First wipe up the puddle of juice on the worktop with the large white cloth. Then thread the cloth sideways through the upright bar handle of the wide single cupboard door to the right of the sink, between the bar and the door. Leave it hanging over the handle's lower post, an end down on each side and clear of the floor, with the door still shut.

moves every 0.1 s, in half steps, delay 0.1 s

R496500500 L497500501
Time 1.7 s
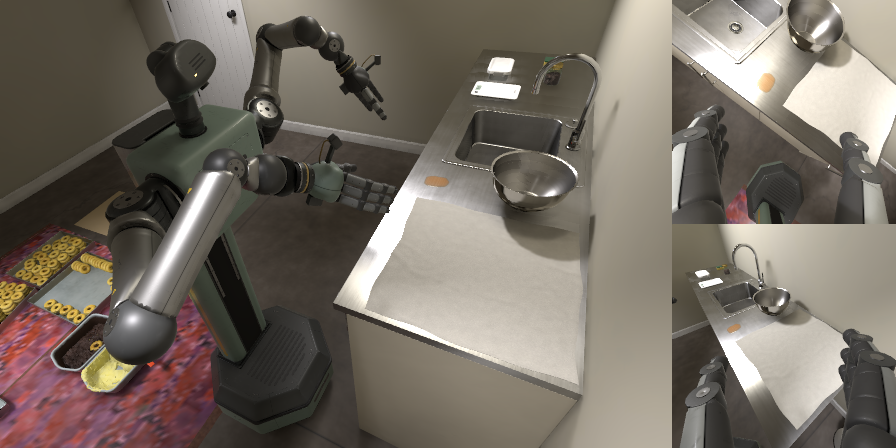C542 R507623417581543539545495411126t500425645i523574647m500574647r477574647e414621332 L522638535557582491510482402126t500576645i523426647m500426647r477426647e436599596

L500500500i500498499r500498499
R498500499 L498500499i500490495r500490495
Li500483491r500483491
R496498500 L493498501i500478487r500478487
Li500484490r500484490
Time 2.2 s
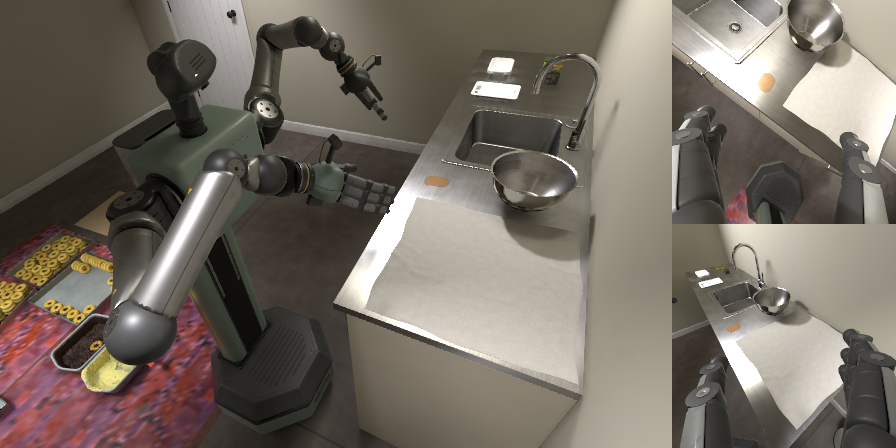C542 R507623417581544539545495411126t500425645i523574647m500574647r477574647e415621331 L522638535557582491510483402126t500576645i523411639m500426647r477411639e436598596

Li500489492r500489492
Li500492494r500492494
hold
hold
L503508497502506501500t500496500m500504500e509492495
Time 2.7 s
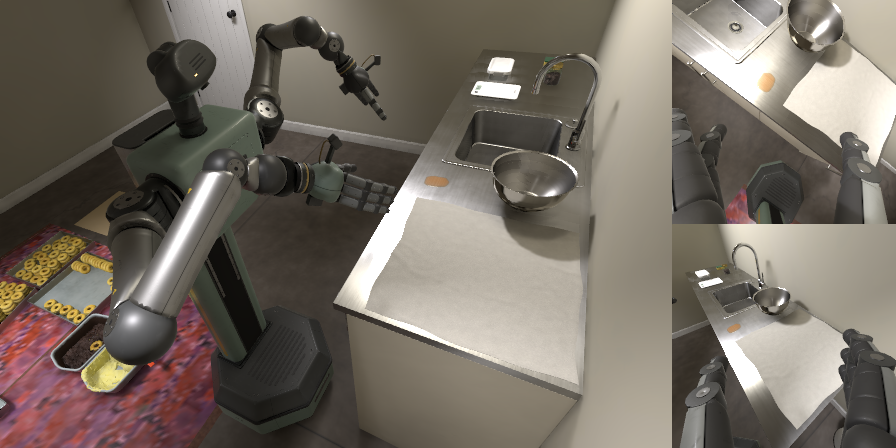C542 R507623417581544539545495411126t500425645i523574647m500574647r477574647e414621332 L522638535557582491510483402126t500576645i523397629m500426647r477397629e436598596

L515524491503512503500t500493500m500507500e510482491
L526540485507522505500t500490500m500510500e519472484
L535554478510530506500t500489500m500510500e535470484
L540560476510532508500t500490500m500511500e557484487
L540562476510534508500t500492500m500511500e575502490
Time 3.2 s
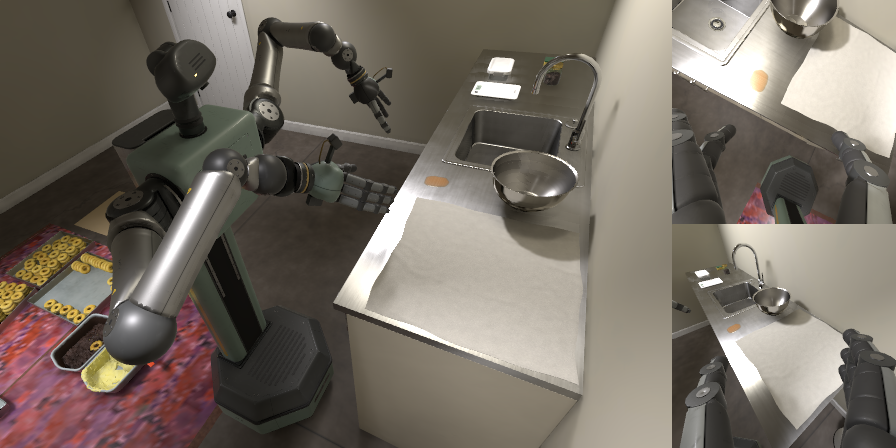C542 R507623417581544539545495411126t500425645i523574647m500574647r477574647e414621332 L531650530549586485489490401106t500563646i523397629m500439647r477397629e442593593

L540562477510534508500t500494500m500511500
L539562475510534506500t500495500m500511500
L539562475512534507500t500494499m500511500
R496498500 L540560476511532509500t500493499m500511500
L540562476510532508500t500492499m500504500
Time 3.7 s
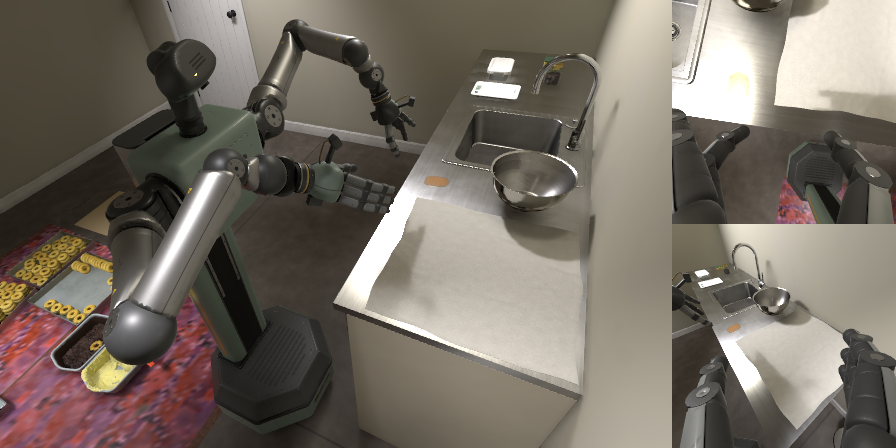C542 R507623417581544539545495411126t500425645i523574647m500574647r477574647e414621332 L542668523535592481458498409081t500554645i523397629m500456647r477397629e464596589

L540562477510534506500t500491500m500504500
L538560477510532506500t500491500
L538562477510532508500t500498500m500501500
L536564476511534509500t500491500i500502501m500520497r500502501
L537566474511534509500t500502500i500500499m500501500r500500499
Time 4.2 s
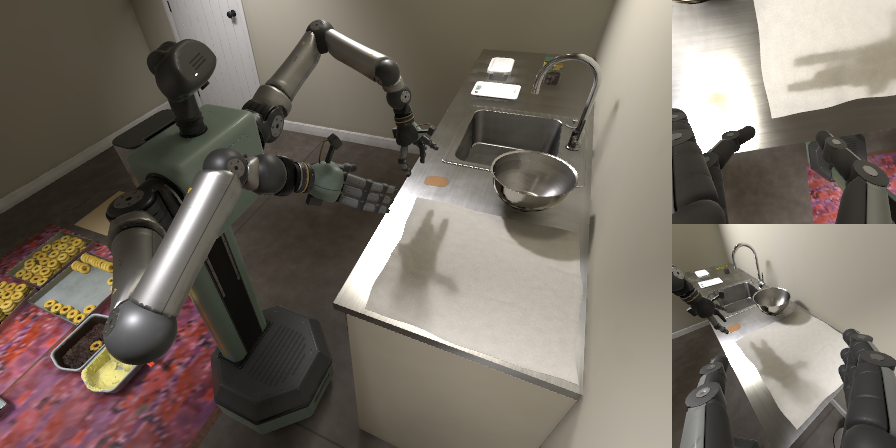C542 R507623417581544539545495411126t500425645i523574647m500574647r477574647e414621332 L554685516521596482431502428067t500546645i523398630m500462647r477398630e483593575

L530566474510532506500t500498500i500499499r500499499
L526568474510534506500t500499500m500494501
L519570475510534508500t500497500m500496500e564496407
L513570475510532508500t500497500e558486390
L507558479508526506500e547490396
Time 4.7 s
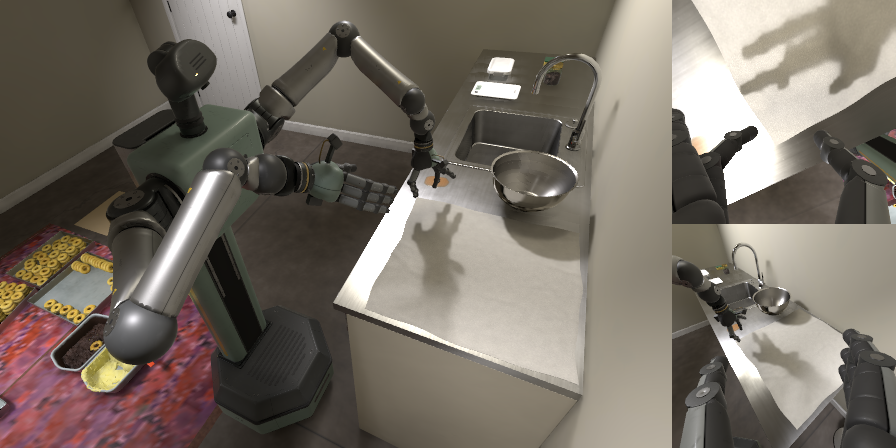C542 R507623417581544539545495411126t500425645i523574647m500574647r477574647e414621332 L562705509507599488411501454064t500543645i523397629m500461647r477397629e500590551

L502542486505518504500m500499500e533498420
L500524494504510502500e520504452
Le510504480
hold
hold
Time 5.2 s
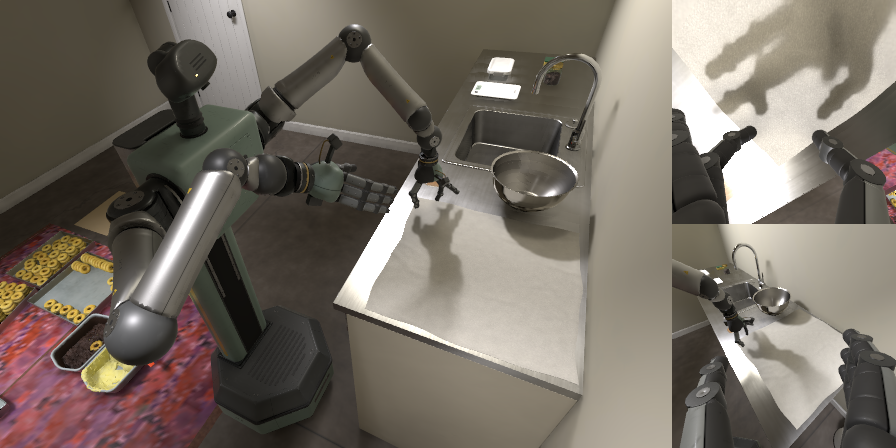C542 R507623417581543539545495411126t500425645i523574647m500574647r477574647e414621332 L563711507504599491407500462064t500542645i523397629m500461647r477397629e505589540

hold
L497498501
hold
L495496502
hold
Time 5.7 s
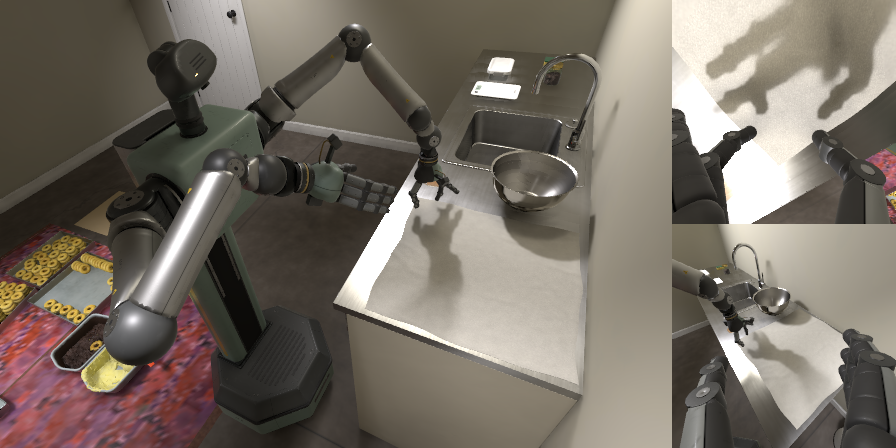C542 R507623417581544539545495411126t500425645i523574647m500574647r477574647e414621332 L562711507504599491407500462064t500542645i523397629m500461647r477397629e504589540

hold
hold
L498502499
L500506500
L503508499
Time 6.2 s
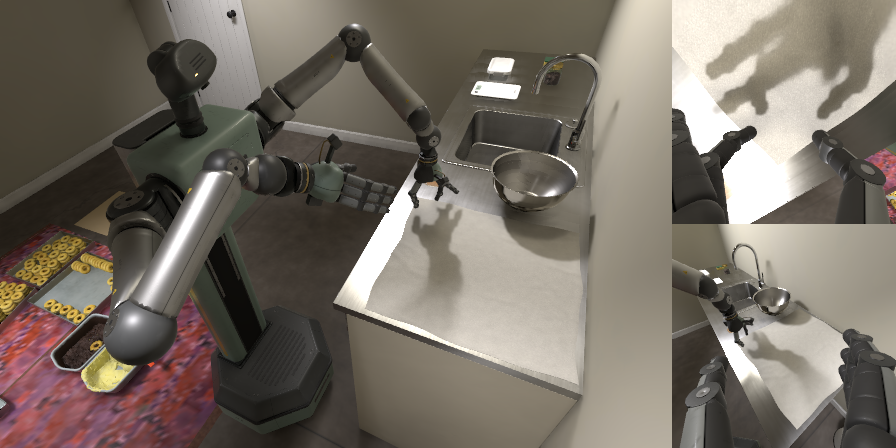C542 R507623417581544539545495411126t500425645i523574647m500574647r477574647e414621332 L562712507504599491407500462064t500542645i523397629m500461647r477397629e505590540

L503508499
L500508500
L500508500
L498508499
L497510501
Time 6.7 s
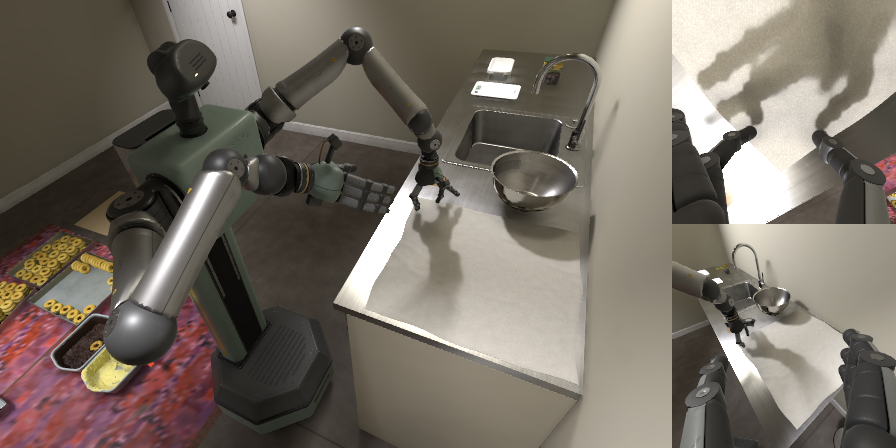C542 R507623417581544539545495411126t500425645i523574647m500574647r477574647e414621332 L563715507504599491407500462064t500542645i523397629m500461647r477397629e506592539

L497510501
L497508501
L497498501
hold
hold
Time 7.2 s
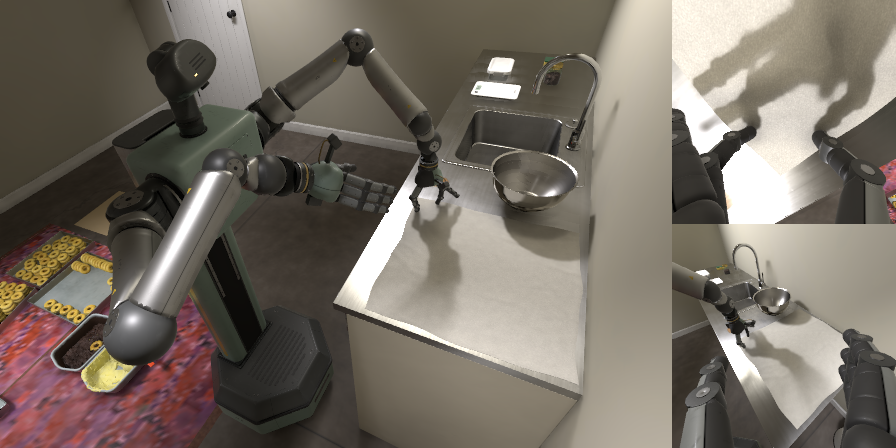C542 R507623417581544539545495411126t500425645i523574647m500574647r477574647e414621332 L563716507504599491407500462064t500542645i523397629m500460647r477397629e506592539

hold
hold
hold
hold
L497500501m500499500
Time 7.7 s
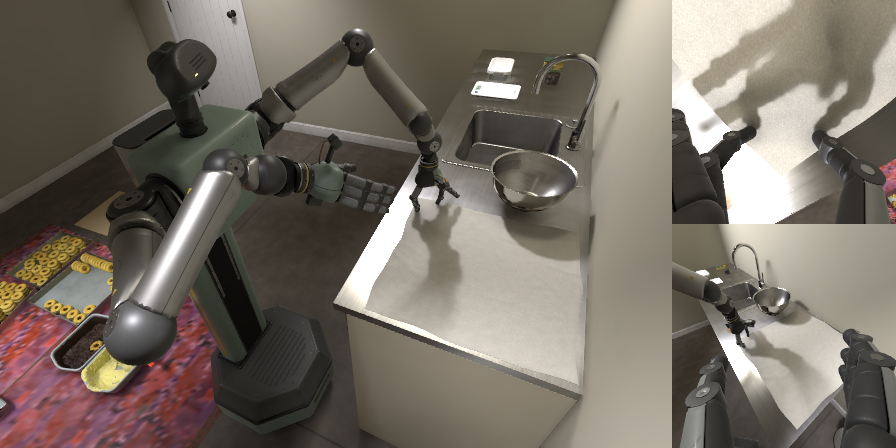C542 R507623417581544539545495411126t500425645i523574647m500574647r477574647e414621332 L563716507504599491407500462064t500542645i523397629m500460647r477397629e507592539

L497502501
hold
L497502501
L497504501
L497504501500500500500
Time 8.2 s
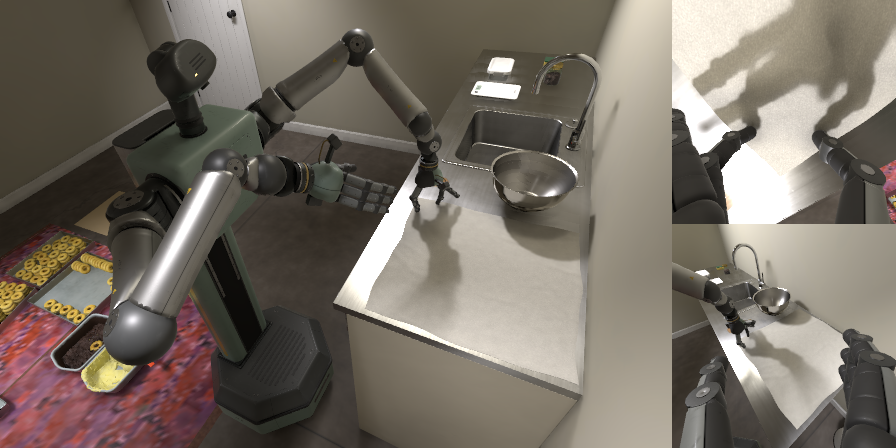C542 R507623417581543539545495411126t500425645i523574647m500574647r477574647e414621332 L563716507505599491407501462064t500542645i523397629m500460646r477397629e507592539

hold
hold
Lt500497500m500502501
Lt500495500m500505501
hold
